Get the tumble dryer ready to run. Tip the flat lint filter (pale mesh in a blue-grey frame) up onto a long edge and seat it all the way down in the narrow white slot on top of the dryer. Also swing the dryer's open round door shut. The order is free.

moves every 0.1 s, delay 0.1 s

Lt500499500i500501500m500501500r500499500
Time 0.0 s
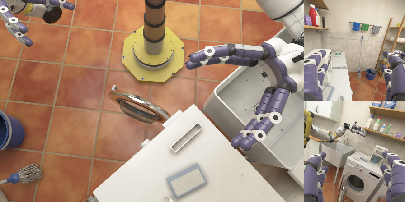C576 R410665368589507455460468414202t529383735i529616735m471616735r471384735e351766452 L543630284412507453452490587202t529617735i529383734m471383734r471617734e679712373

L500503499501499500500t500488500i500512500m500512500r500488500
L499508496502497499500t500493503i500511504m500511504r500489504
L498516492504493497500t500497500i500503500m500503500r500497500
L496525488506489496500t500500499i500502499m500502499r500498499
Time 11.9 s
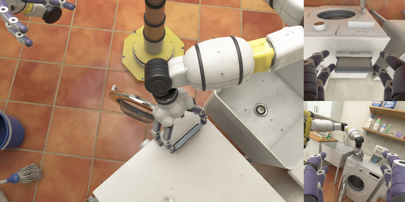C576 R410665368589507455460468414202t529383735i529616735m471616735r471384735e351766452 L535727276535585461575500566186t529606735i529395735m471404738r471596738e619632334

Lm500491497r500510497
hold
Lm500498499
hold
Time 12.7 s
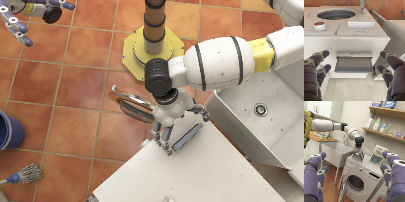C576 R410665368589507455460468414202t529383735i529616735m471616735r471384735e351766452 L535727276535585461575500566186t529606735i529395735m471395734r471605735e619632334

L499500500t500501500i500499500m500499500r500501500
L497497503t500511500i500488500m500489500r500512500
L495493506
L490487511r500507500
L486481516i500499500
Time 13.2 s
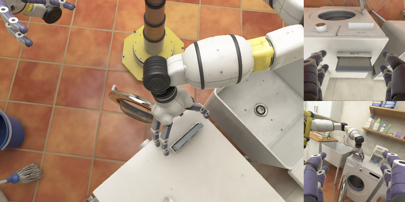C576 R410665368589507455460468414202t529383735i529616735m471616735r471384735e351766452 L533724279535585461575500566202t529617735i529383735m471384734r471617735e617630334

L481476521
L479474525
L477478528500501500500
L477485529500502500500
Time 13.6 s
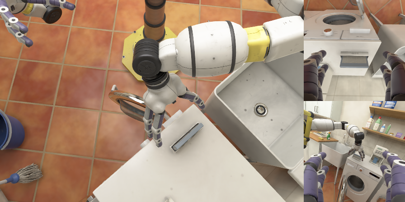C576 R410665368589507455460468414202t529383735i529616735m471616735r471384735e351766452 L523713290534585459576501565202t529617735i529383735m471383734r471617735e612624335

L478497533501503502500
L478508535501505503500
L480520538501507504500e494503498
L483526539500507504500e495507497
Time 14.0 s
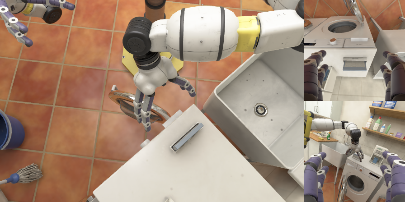C576 R410665368589507455460468414202t529383735i529616735m471616735r471384735e351766452 L514716303527586457580504560202t529617735i529383735m471383734r471617735e607623335

L486530542501507504500e497512495
L489532541501507504500e498513495
L492534540501507504500
L494536540501507504500
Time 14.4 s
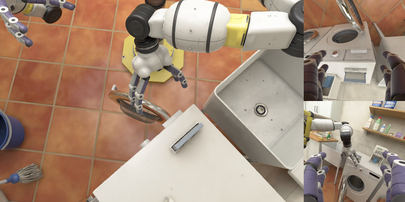C576 R410665368589507455460468414202t529383735i529616735m471616735r471384735e351766453 L508732323517586452586511550202t529617735i529383735m471383734r471617735e605628333

L496537539501506504500
L497538538501506504500
L498538536501506503500
L499540536502506503500
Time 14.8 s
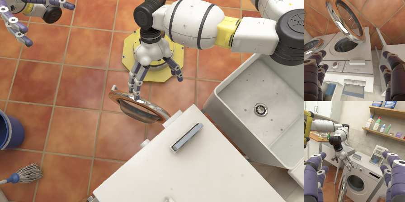C576 R410665368589507455460468414202t529383735i529616735m471616735r471384735e351766452 L507748339508586450589516542202t529617735i529383735m471383734r471617735e600637330

L499541535501505503500
L499542534501505503500
L497542531501505502500
L496544530501505502500
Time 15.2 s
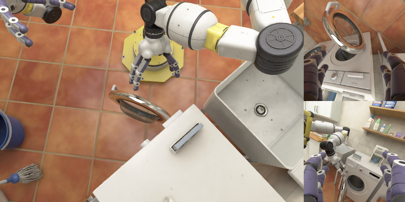C576 R410665368589507455460468414202t529383735i529616735m471616735r471384735e351766452 L505764351501586449591520536202t529617735i529383735m471383734r471617735e592650327

L495545529500505502500
L494545527500504502500
L492545524500504502500
L489546522501504502500
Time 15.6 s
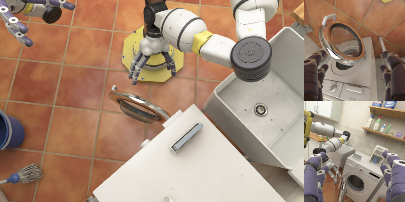C576 R410665368589507456460468414202t529383735i529616735m471616735r471384735e351766452 L502786364495585448593523530202t529617735i529383735m471383734r471617735e580666327

L486547520501504502500
L484547517501503502500
L480547514500503502500e478540508
L477544510
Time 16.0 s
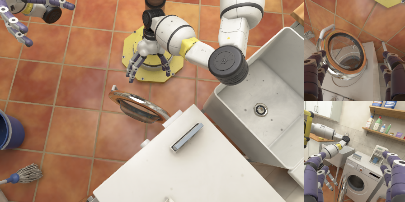C576 R410665368589507455460468414202t529383735i529616735m471616735r471384735e351766452 L495804370492585447593525526202t529617735i529383735m471383734r471617735e568684330

L477539508501502501500
L480533505
L485523503501502502500
L491514501
